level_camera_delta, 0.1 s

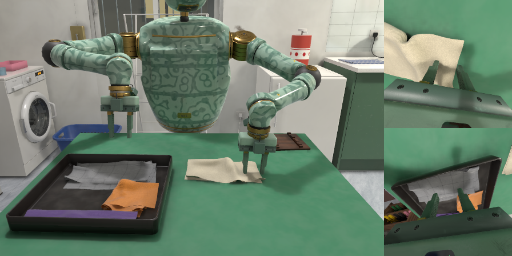R -230 353 877, -2 97 -23, 100 1 -7, 46. L 196 466 845, -4 100 0, 100 4 -2, 44. Base. Camera 479, 0 36 93, 100 1 0

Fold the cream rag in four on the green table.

R500501500 L500504500500499500497 B500500500
